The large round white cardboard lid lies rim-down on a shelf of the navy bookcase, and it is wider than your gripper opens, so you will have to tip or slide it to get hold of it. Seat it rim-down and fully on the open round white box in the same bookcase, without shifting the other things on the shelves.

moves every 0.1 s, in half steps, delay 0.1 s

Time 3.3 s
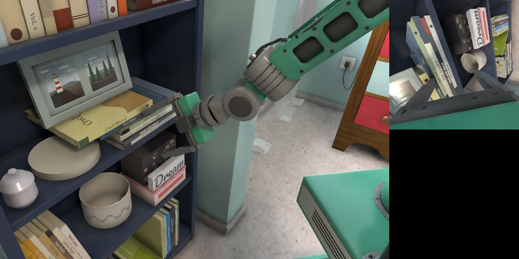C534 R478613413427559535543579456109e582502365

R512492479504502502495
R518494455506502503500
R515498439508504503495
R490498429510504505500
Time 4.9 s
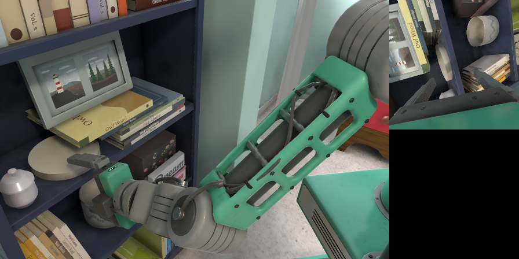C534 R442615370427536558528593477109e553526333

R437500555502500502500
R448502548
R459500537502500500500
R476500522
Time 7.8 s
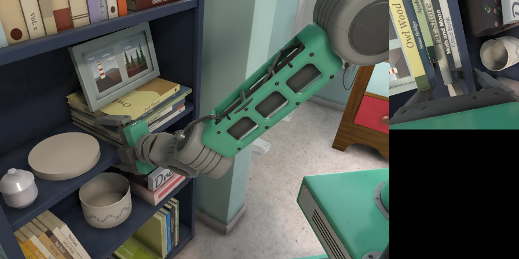C534 R448615407426534558527594479109e554523353

hold
R507500489
R514498473
R532496459
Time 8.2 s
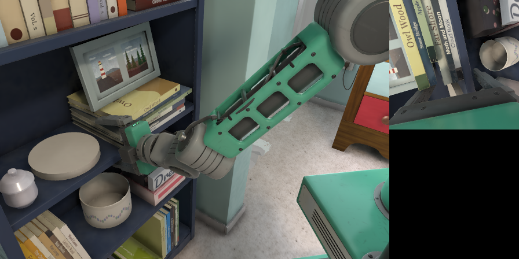C534 R448615406427534558527594479109e554523353

R551494450
R569496446
R581496449
R591496474
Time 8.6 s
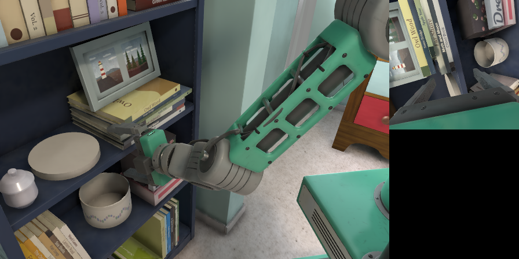C534 R460614395427535558527594478109e559519347

R592496508
R586500550500500500500
R577500579
R572500595500498500500
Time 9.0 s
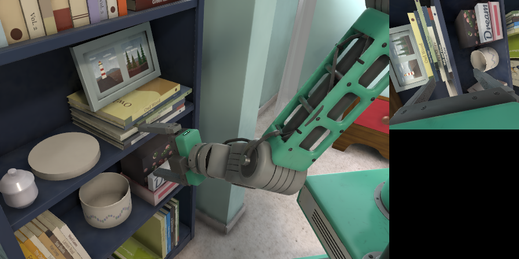C534 R477613399426534558527594478109e567513347

R570500595
R570500595
R570502593
R570502595500500500500
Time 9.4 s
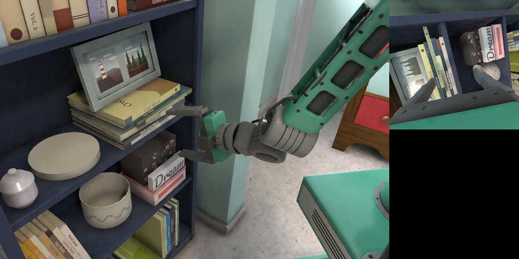C534 R492614418426534557527594479109e574508359

R570500595
R568498594
R558496589e549498585
R527496579500498502500e528510569
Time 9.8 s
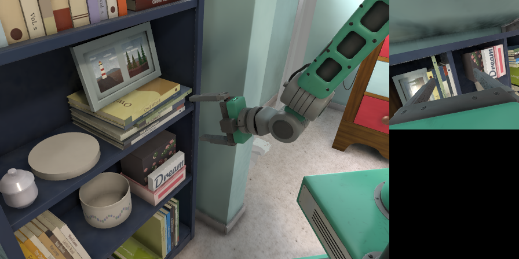C534 R506614437426534558527594479109e583505373

R496498568e508518551
R467504551e487520531
R452502542e476518520
R447504537e471518515
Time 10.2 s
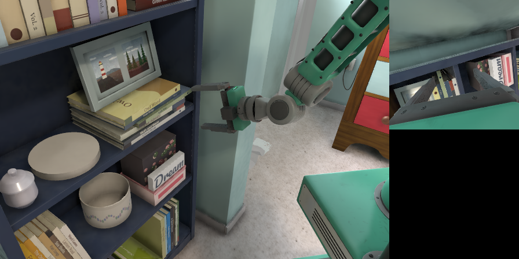C534 R504614450425534557526594479109e586507384

R447504537e471520513
R455502532e475518512
R466502525e481514508
R481500514e490508505
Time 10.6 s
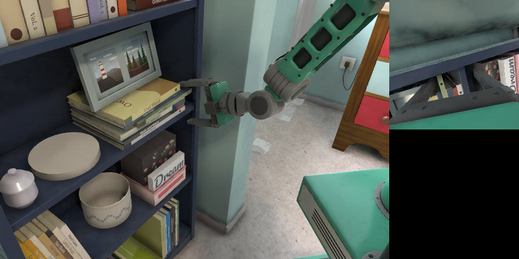C534 R494615457425534557526594479109e580511387

Re496504502
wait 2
R500500500
R500504500
R500512500
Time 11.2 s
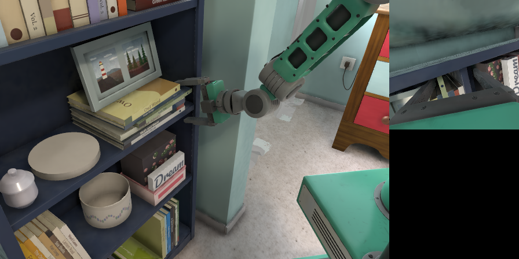C534 R493615458425534557526594479109e579512388

R500518500
R500518500
R498516498
R495516492
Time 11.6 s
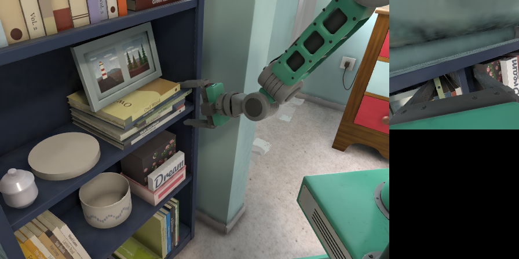C534 R492616459425533557526594479110e578514389

R493514487
R490514481496498496500
R490514479
R488514479
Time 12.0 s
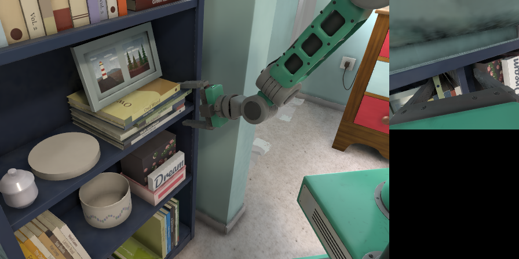C534 R492617458425531558524595480110e576514388

R488514479
R486514477
R490514481
hold
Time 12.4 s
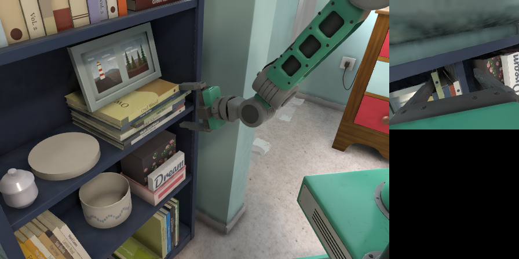C534 R489617455425531558524595480110e575514386

hold
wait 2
R497514490
R493514487
R491514483
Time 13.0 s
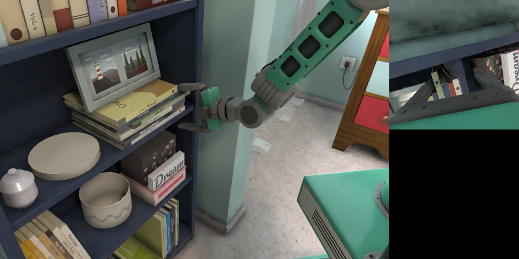C534 R489617454425531558524595480110e574514386

R489516483
hold
hold
hold
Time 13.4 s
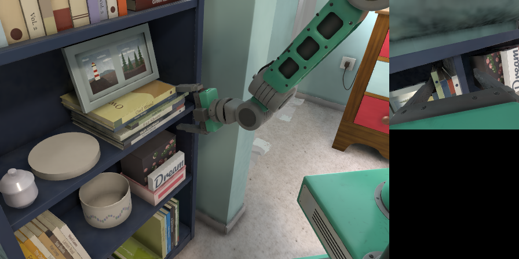C534 R487617452425531558524595480110e573514385

R502504496
R510492499
R522484498
R533478491
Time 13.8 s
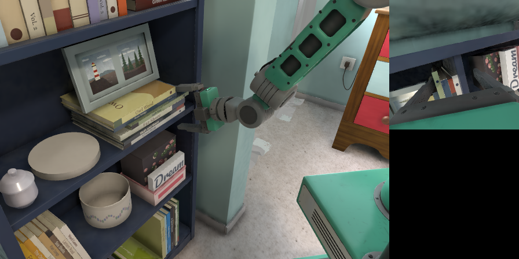C534 R489616452425533557526594479109e575513384

R549484472
R564492455
R568498438
R553500424500498500497
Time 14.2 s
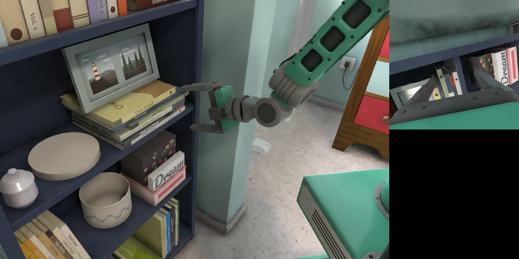C534 R499613445425534557526594479109e581507381

R508502412500494498500
R464506404498488496493
R436506402498486496500
R432508404498488496495
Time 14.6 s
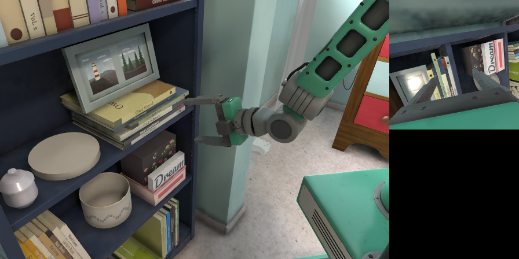C534 R499614428423536553529593480102e583504372

R430508405498488496500
R430506405498488496497
R430506407498488496500
R430506407498488496496
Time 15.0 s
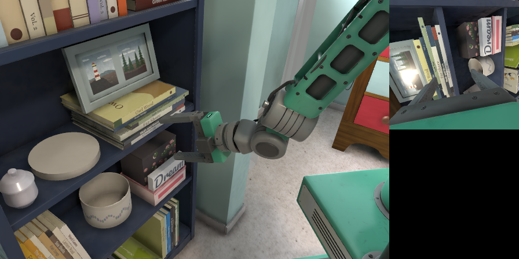C534 R485615409420538546534592481095e576505362

R428506407498486496500
R426506409498486496491
R419506421498486496500
R411504434498486498491
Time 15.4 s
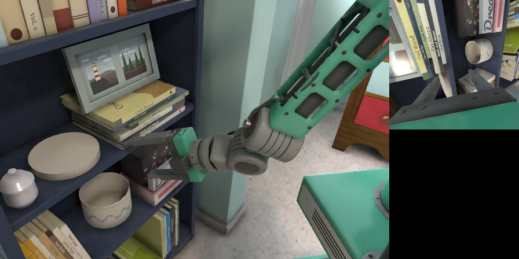C534 R469616390417541538538591484082e570508355

R403504457498486500500
R401504479500488502500
R405506504501492506500
R416508517503496510500
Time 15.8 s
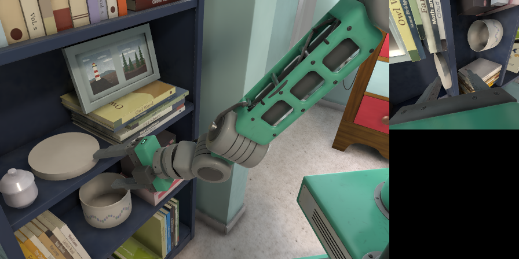C534 R450617383414541531539591487073e562513353

R434506522503498512500
R454504518503498510500
R477502512
hold
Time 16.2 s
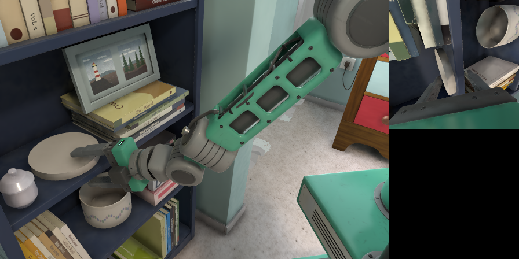C534 R438619386411535531533594489073e554521355

hold
hold
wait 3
R500504500
R500510500
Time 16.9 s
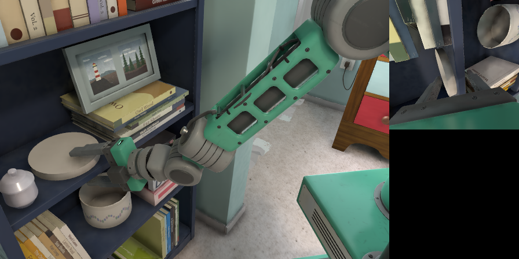C534 R437619386411534531532594489073e553522356

R500516500500502500500
R502514498
R509508493
R517506487
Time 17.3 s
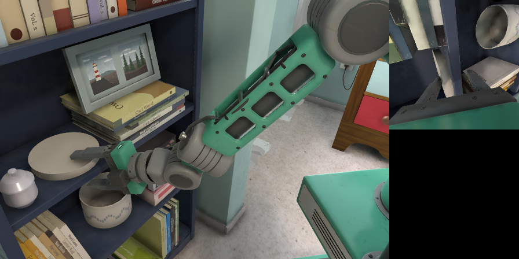C534 R437621386411534531532594489074e552524355

R528504482
R532504477
R532504477
R526504482
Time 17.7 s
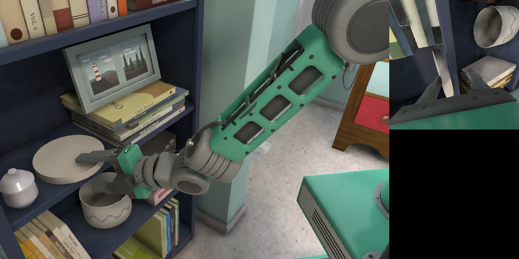C534 R442621383411534531532594489074e554522353

hold
R506504497
hold
hold
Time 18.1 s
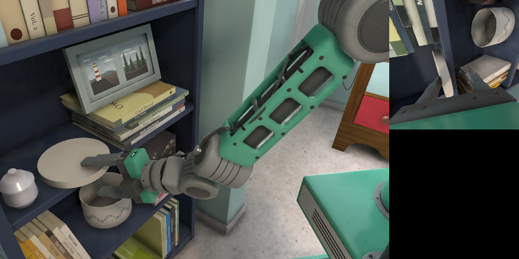C534 R445621381411533531532594489074e555521352

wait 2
R502496502501500506500
R502490502503500512496
R512486505506500521500
R522484504508500527496
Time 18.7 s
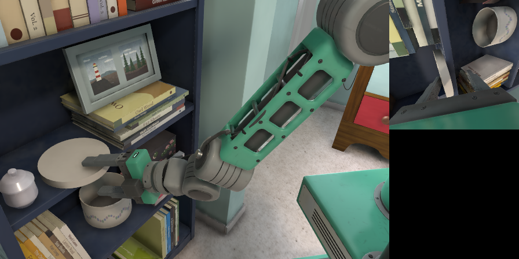C534 R445620381410530532528595490073e554522351

R526486504511500531500e470548477
R522482502511500531496e466560473
R512480501510500527500
R502478500506500521496
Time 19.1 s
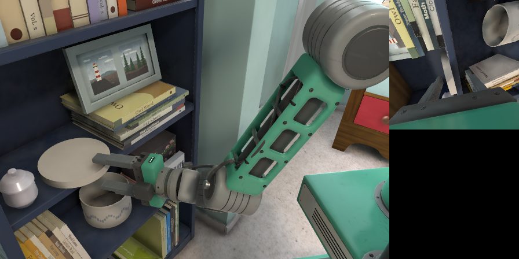C534 R449617382406510533510599496065e550530348

hold
R498494500502502504496
R500498500502500502500
R500498500502500502496
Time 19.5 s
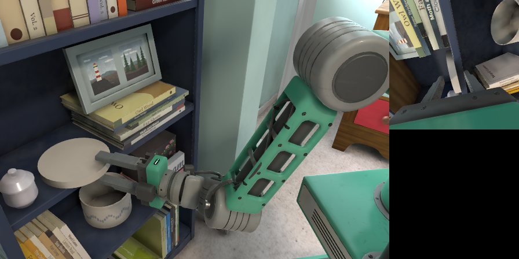C534 R450614382406501533501600499057e548536346

hold
R500500500500500500496
hold
R500500500500500500496
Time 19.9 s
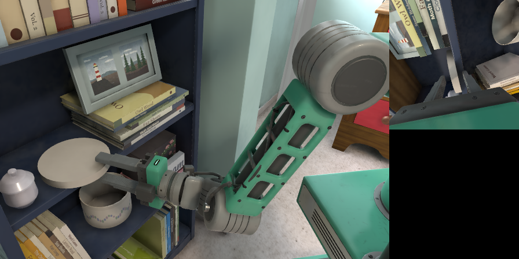C534 R450614382406500533500600500049e548537346

hold
R500500500500500500496
hold
R502500500500500500496
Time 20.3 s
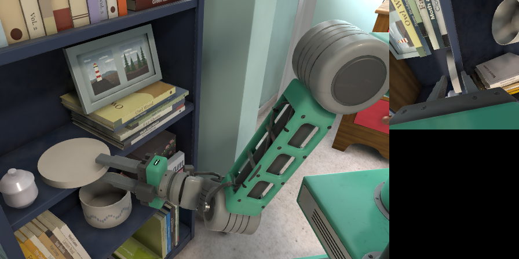C534 R450614382406500533500600500041e548537346

hold
R500500500500500500496
hold
R500500500500500500496
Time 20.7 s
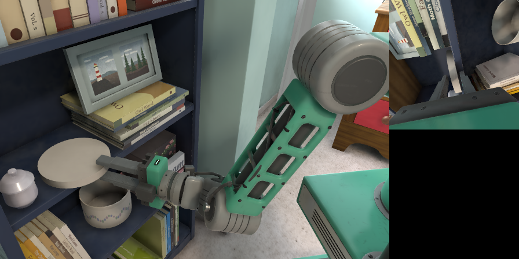C534 R450614382406500533500600500033e548537346

hold
R500500500500500500496
hold
R500500500500500500496
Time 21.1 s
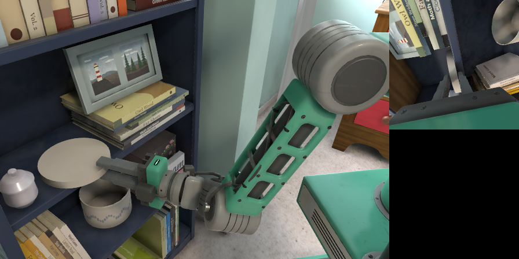C534 R450614382406500533500600500025e548537346

hold
R500500500500500500496
hold
R500500500500500500496
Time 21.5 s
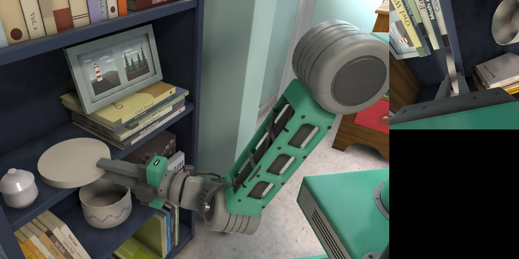C534 R450614382406500533500600500019e548537346

hold
R500500500500500500496
R500500500500500500505
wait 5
Re518498506
Re532500505
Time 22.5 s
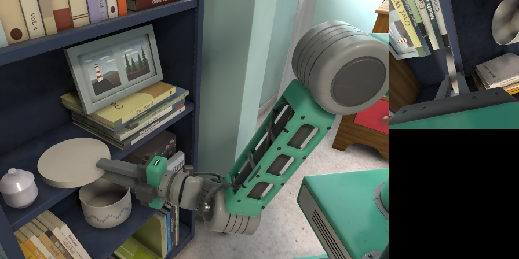C534 R450614382406500533500600500018e548537346

hold
hold
hold
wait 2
R515494491498500498500
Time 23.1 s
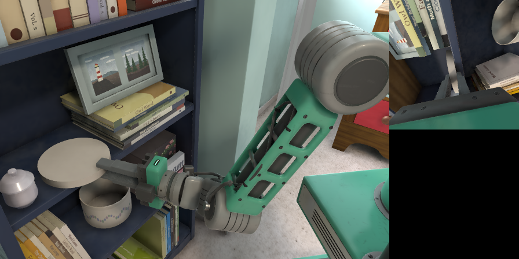C534 R450614382406500533500600500018e549537346

R530488479
R551480462498500496500
R569476450499502494500
R584472439499502494500
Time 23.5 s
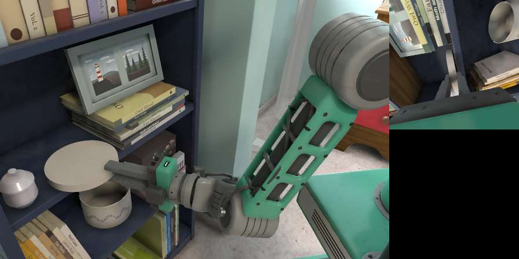C534 R457612376406503533503600499018e553533343

R590476438499502494500
R591484442499500492500
R500500500500500500500
hold
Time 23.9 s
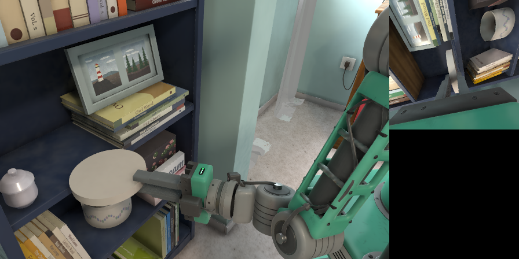C534 R474608364406509533509600497018e565526334

hold
hold
hold
R500498500
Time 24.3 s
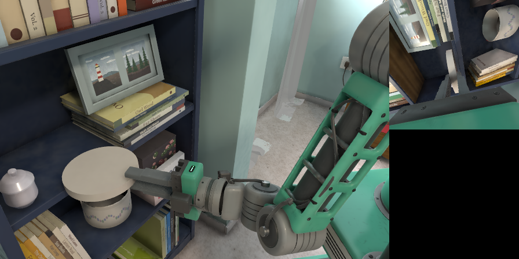C534 R468609368406507533507600498018e562527336

R510488501499498494500
R522480500495496486500
R536468501494494477500
R548460502491492469500
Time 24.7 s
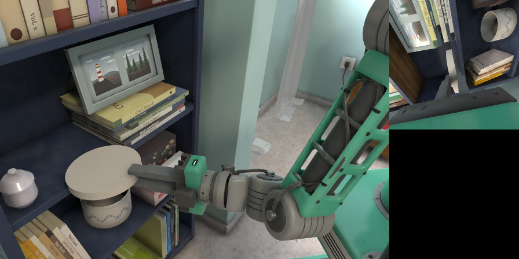C534 R471606368406514531513599496018e565521338

R554460505489490465500
R554468503489488465500
R547500510491492471500
R540536524494500477500
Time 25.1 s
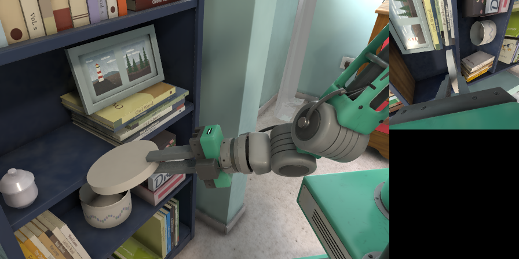C534 R481599369410536524534593491018e588498349

R529568537496508482500
R522580542495510486500
R516584544497512488500
R512584545497512490500
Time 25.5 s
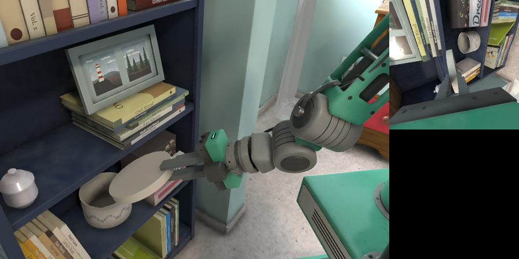C534 R487613376416547526545588486018e588498352

R496580546498512496500
R480576548500510500500
R464568545503508506500
R450558546505506512500
